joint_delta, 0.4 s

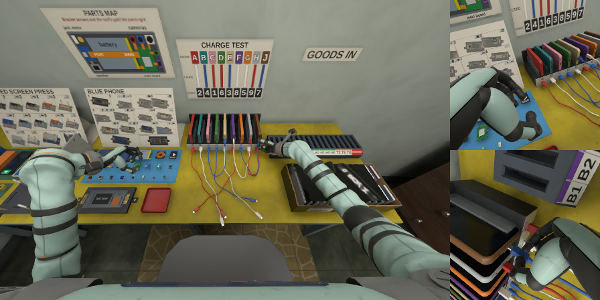R joints 28 31 -24 76 86 -52 136, 580 -158 885, 54 84 -1, 14 -10 -98, 3, tips 16 27 90, 15 48 91, 5 38 52. L joints 2 26 23 130 94 -108 60, 377 285 1013, 3 -57 -82, -100 -4 0, 14, tips 14 -21 91, 14 -58 91, 6 -37 62. Torso joints 319. Base. Head 0 49. Camera 97 0 1442, 62 0 -79, 0 -100 0

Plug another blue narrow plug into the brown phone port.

R526505492466554450491497t502511495i502491495m500500501 L501500499499499500500501t500500500i500500500m500500500 B500500500
